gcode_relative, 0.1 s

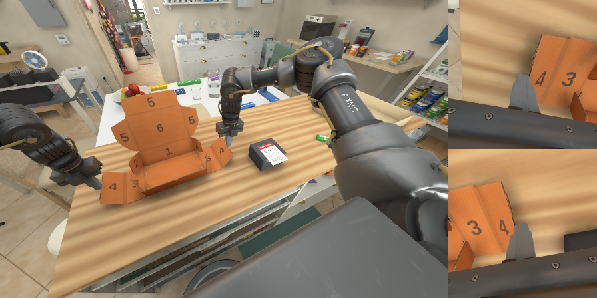R 577 -260 59, 0 3 -100, 1 -100 -3, 0. L 570 275 60, 0 -3 -100, 2 -100 3, 0. Base. Head -24 46. Camera 123 -33 547, 63 -28 -72, -41 -91 0

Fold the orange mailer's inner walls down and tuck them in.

T1 G91 G1 X-0.2 Y3.3 Z4.6 A0.5 B-0.2 C-0.4 S0.0
T2 G91 G1 X-0.2 Y-3.0 Z3.6 A-0.8 B-0.6 C0.1 S0.0
